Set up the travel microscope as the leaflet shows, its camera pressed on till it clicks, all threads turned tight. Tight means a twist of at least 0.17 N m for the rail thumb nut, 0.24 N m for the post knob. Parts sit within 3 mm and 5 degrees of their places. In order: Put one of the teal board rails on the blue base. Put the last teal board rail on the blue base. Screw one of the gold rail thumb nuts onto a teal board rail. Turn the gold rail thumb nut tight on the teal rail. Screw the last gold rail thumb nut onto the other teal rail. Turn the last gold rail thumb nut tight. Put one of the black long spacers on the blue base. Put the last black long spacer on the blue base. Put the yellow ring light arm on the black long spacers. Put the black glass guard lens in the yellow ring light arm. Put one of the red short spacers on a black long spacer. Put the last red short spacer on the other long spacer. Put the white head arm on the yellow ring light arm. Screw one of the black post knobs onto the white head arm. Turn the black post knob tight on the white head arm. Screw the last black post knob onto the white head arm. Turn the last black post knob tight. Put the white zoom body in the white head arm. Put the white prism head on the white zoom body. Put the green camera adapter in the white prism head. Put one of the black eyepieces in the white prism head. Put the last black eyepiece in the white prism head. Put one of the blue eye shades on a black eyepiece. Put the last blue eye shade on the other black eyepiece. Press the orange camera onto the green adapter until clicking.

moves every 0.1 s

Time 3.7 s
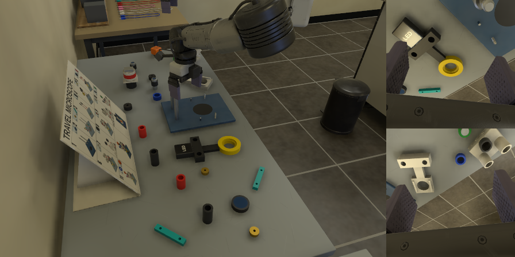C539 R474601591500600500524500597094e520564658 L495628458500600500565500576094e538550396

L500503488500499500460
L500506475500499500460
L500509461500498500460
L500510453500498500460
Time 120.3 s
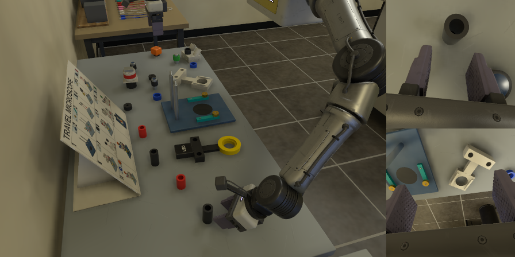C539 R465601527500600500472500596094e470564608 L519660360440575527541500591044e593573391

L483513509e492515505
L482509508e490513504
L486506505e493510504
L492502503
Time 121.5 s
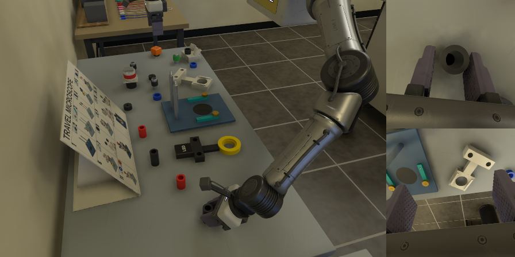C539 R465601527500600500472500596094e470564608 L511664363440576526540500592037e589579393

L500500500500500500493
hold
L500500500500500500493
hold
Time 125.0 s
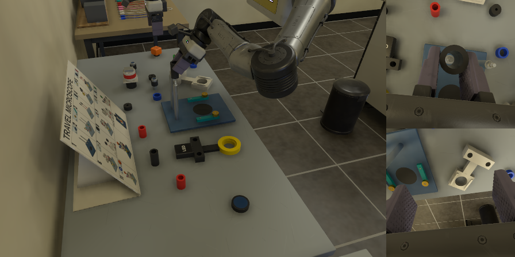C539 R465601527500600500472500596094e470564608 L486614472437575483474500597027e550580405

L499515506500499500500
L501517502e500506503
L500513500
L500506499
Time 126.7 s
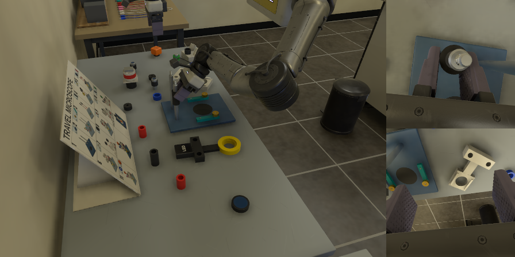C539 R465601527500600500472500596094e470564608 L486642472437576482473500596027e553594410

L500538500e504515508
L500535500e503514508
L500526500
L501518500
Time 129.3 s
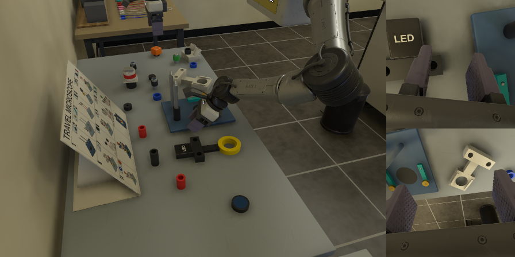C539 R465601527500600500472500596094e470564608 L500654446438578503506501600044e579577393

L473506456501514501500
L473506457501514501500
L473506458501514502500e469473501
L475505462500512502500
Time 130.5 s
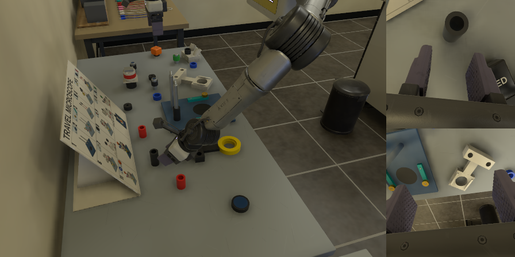C539 R465601527500600500472500596094e470564608 L480658412440575526540500592044e556557397

L496506503
L491512505
L486514508
L482512509
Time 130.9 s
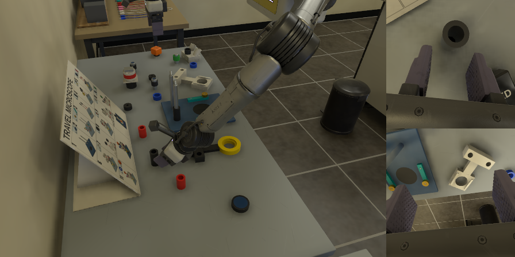C539 R465601527500600500472500596094e470564608 L475662415440575526540500592044e552561399

L483509508
L486506506
L492502503
L497500501
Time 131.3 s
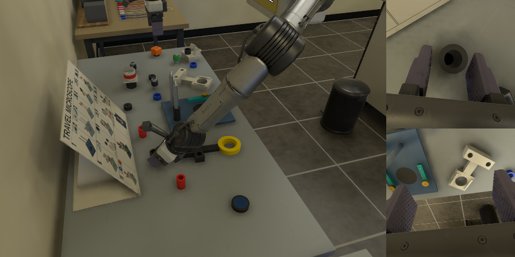C539 R465601527500600500472500596094e470564608 L470665417440575526540500592044e546564402

hold
L500500500500501500500
hold
hold
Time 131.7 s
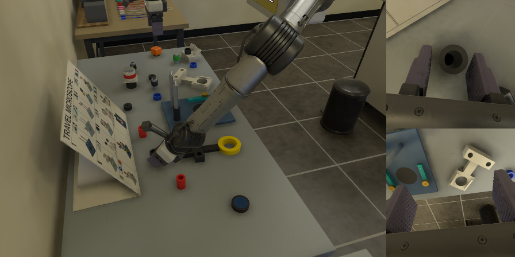C539 R465601527500600500472500596094e470564608 L470665417440575527541500591044e546563403

L500500500500500500493
hold
hold
hold
L500500500500500500493
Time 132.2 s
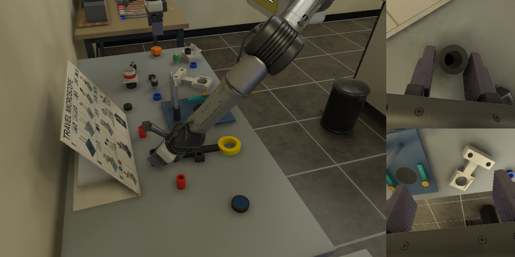C539 R465601527500600500472500596094e470564608 L470664417440575527541500591037e546563403

hold
L500500500500500500493
hold
L500500500500500500493
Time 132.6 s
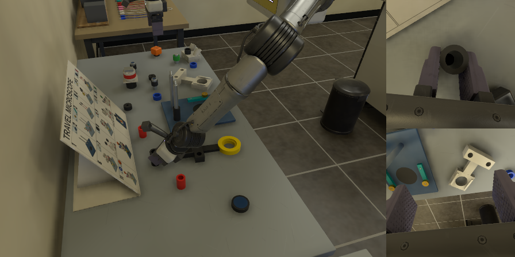C539 R465601527500600500472500596094e470564608 L470665417440575527541500591026e546564403

hold
L500500500500500500493
L500500500500500500504
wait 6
L501488501
L501475505500499500500
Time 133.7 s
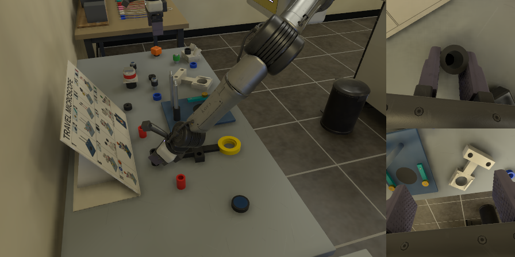C539 R465601527500600500472500596094e470564608 L470663417440575527541500591025e546562402

L502464515500497499500
L504461528500495499500
L506459537500495499500
L507459538500495500500
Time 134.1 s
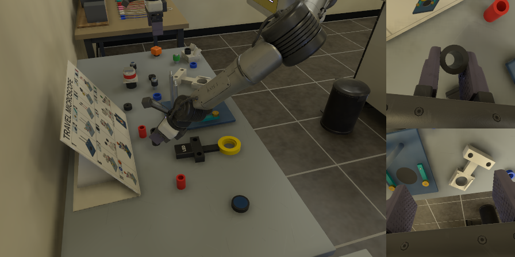C539 R465601527500600500472500596094e470564608 L472647427439576523535500594025e555555397

L506458537500494500500
L505458537500494500500
L505460539500494500500e502493499
L506462540500494500500e495492502
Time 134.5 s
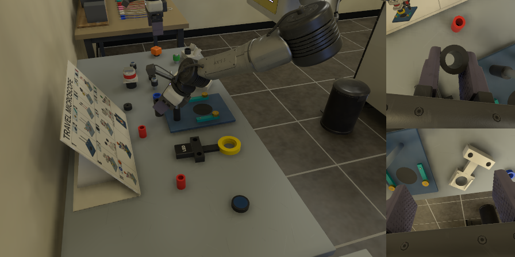C539 R465601527500600500472500596094e470564608 L474629443438576517527500596025e561553394

L507467544500494500500e489494504
L507472547500494500500e481497508
L507478551500494500500e474499511
L508483552500494500500e468503516
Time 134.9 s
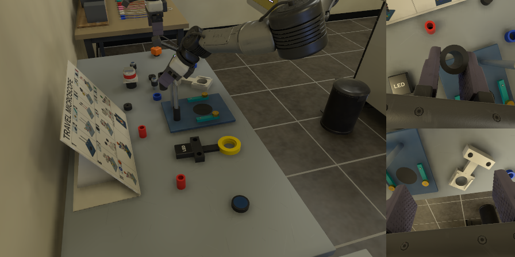C539 R465601527500600500472500596094e470564608 L477617462436576511518500598025e553552397

L508488552500495500500e464505520
L508491550501495501500e463506523
L507495544501495501500e465508525
L505499536500496501500e470508523
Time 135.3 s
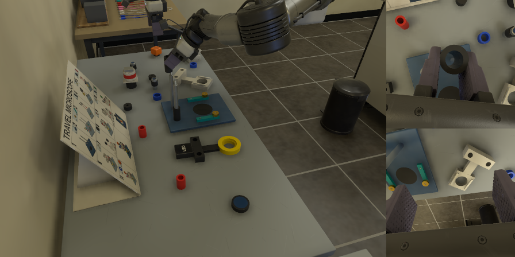C539 R465601527500600500472500596094e470564608 L480613483435575507510500599025e538555407

L503507523
L502514511
L501517503
L501515501
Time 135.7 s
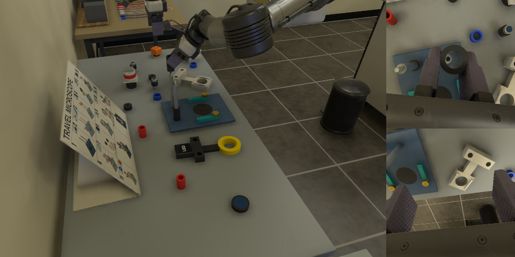C539 R465601527500600500472500596094e470564608 L481618490434575505508500600025e533559412

L500509500
hold
hold
hold
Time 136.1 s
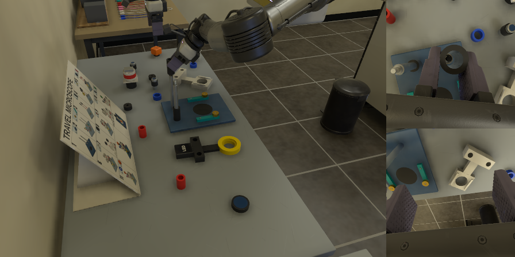C539 R465601527500600500472500596094e470564608 L481620490434575505508500600025e533561412

L500504500
L500508500
L500512500
L500516500e499509503
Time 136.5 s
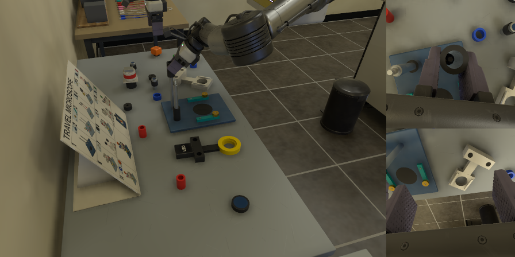C539 R465601527500600500472500596094e470564608 L481624489434575505508500600025e533563412

L500526500e498513505
L500534500
L501538500
L501539500
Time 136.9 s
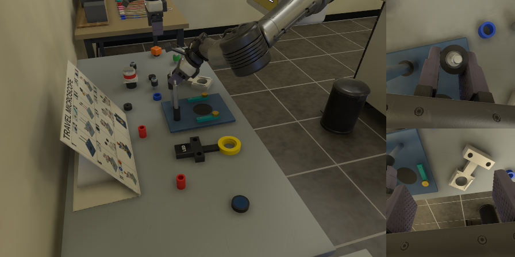C539 R465601527500600500472500596094e470564608 L481636490434575506509500600025e533571414

L500539500e500522508
L500539500
L500537500
L501535500
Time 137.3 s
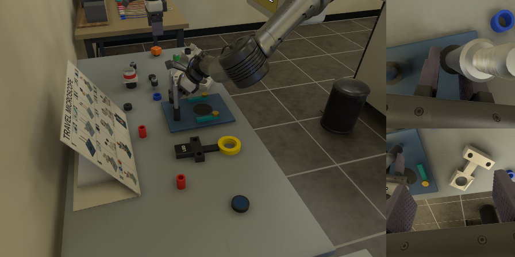C539 R465601527500600500472500596094e470564608 L481654490434575505508500600025e534581417

L501527500
L500518500e500509505
L500508500
hold
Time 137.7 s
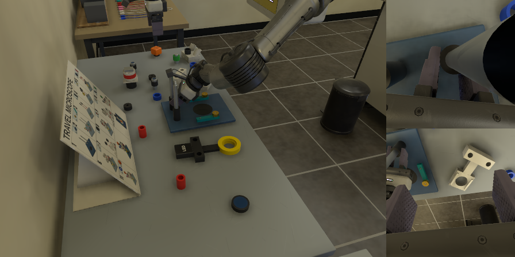C539 R465601527500600500472500596094e470564608 L481661490434575506509500600025e534586419

hold
L500500500500499499517
hold
L500500500500500500500
hold
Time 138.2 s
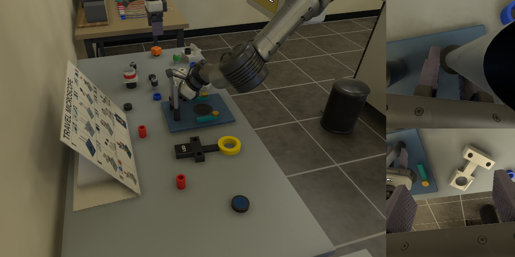C539 R465601527500600500472500596094e470564608 L481660490435576505508500600029e534586419

hold
hold
L501499500
L508491499
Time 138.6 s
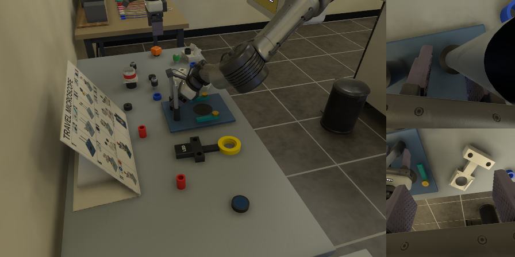C539 R465601527500600500472500596094e470564608 L481660490435576505508500600042e534586419

L517482497
L529479490501499496500
L539482483501498492500e518483477
L545489475501496488500e523482474
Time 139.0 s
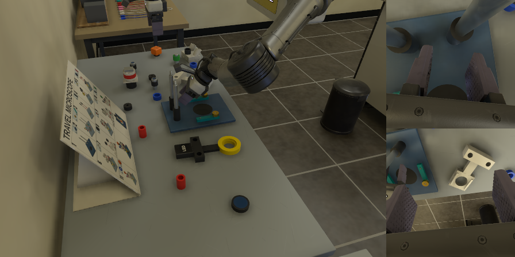C539 R465601527500600500472500596094e470564608 L492653486439579505507499600042e540581412

L547497469502495485500e528482473
L545503463502494483500e532480472
L542505459501494482500
L533507453501494481500
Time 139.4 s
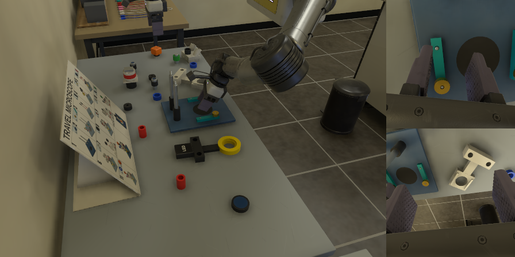C539 R465601527500600500472500596094e470564608 L511653471458591503498496600042e553573401

L524510449501493480500
L512511446500493481500e528482484
L504512446500493483500
L499512450500494485500
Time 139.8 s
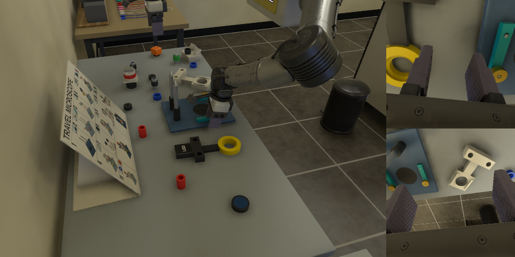C539 R465601527500600500472500596094e470564608 L518656452480598501489496599042e565566394

L498510456499495486500e511498496
L498508467499496489500
L500506477499497493500
L499503488499499497500
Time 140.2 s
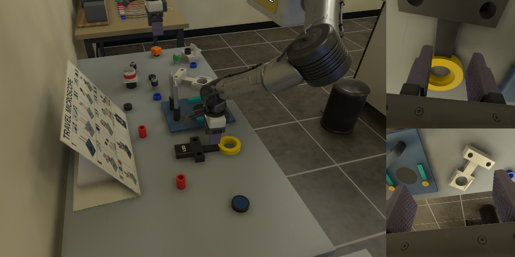C539 R465601527500600500472500596094e470564608 L517661435499600500481500598042e568565393

hold
hold
hold
hold
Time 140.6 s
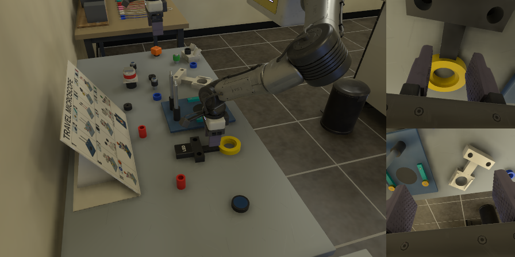C539 R465601527500600500472500596094e470564608 L517661434500600500481500598042e568565393

L500511500
L500522500
L501526500
L500522500
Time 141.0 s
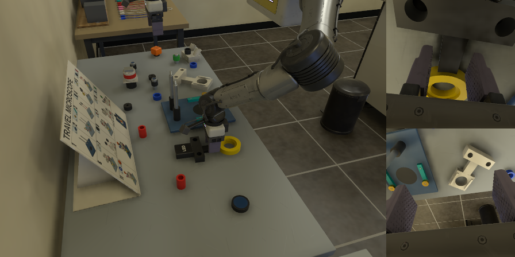C539 R465601527500600500472500596094e470564608 L517669434500600500481500598042e566569394

L500514500
hold
L500500500501500500500
hold
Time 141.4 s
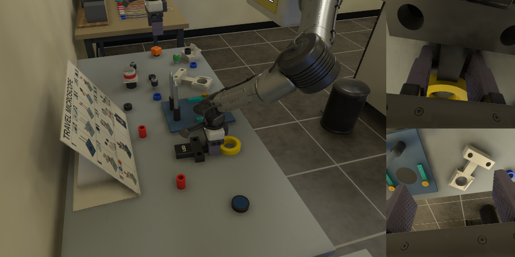C539 R465601527500600500472500596094e470564608 L517672434500600500481500598042e565571395

hold
L500500500500500500460
L500500500500500500460
L500500500500500500460
L500500500500500500460
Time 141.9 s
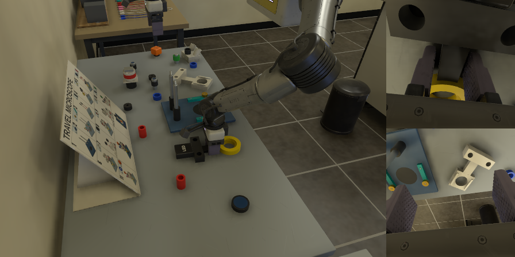C539 R465601527500600500472500596094e470564608 L517672434500600500481500598032e565571395

hold
hold
hold
hold
L500488501
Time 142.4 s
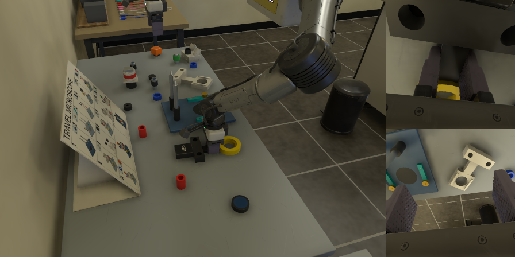C539 R465601527500600500472500596094e470564608 L517672434500600500481500598025e565571395

L499475503e503485496
L494462508499499500500
L491454514
L490450519500499501500
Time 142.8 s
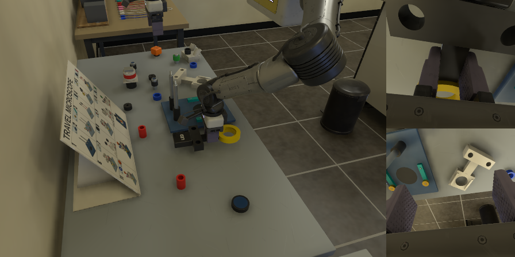C539 R465601527500600500472500596094e470564608 L516658437501600500480500598025e566564394

L490450521500499501500
L490450521500498500500e493479500
L489451522500498500500
L488452523
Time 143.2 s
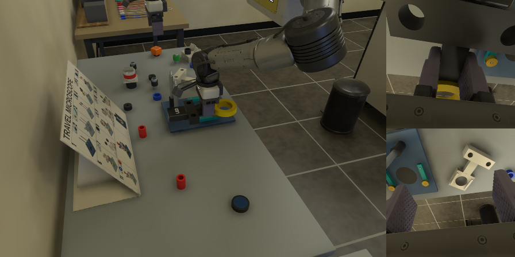C539 R465601527500600500472500596094e470564608 L512639445501600500478500597025e563556393

L488454525500499501500
L486459531500498501500
Re500500501 L483467537e467485515
L480480541500499500500e459489521
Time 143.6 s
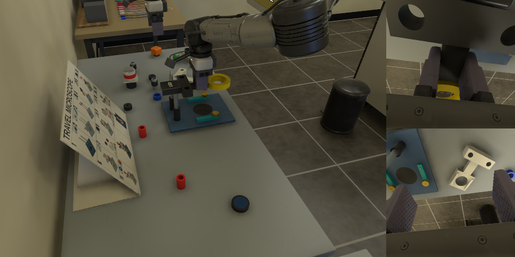C539 R465601527500600500472500596094e470564608 L506620459500600500475500597025e554549397

L480491541500498500500e459494523
L484499536
L488503530
L492505521
